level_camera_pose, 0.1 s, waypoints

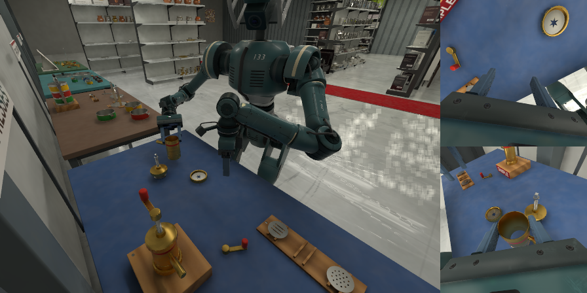R -214 423 749, 19 52 -83, -97 0 -23, 59. L 22 399 532, 0 100 -1, 14 1 99, 72. Base. Camera 545, 0 52 85, 100 1 0
R446606437519552417403500477059 L506600383500600499514501599072 B500500500

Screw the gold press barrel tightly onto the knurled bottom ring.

R456606428519552416403500477050 L506600383501600499455501589072 B499500500
